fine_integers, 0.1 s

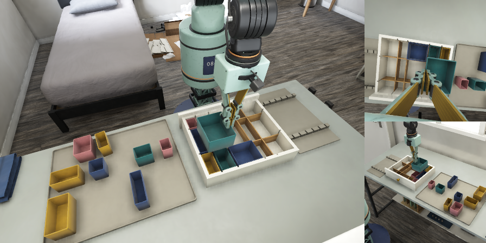R 650 -186 179, 1 -4 -100, -2 -100 4, 2. Camera 1055 -462 713, -64 18 -75, 32 95 -5
64964,-18578,17888,31050,-364,105,167

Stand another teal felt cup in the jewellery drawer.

63048,-12907,17629,31240,-494,20,3
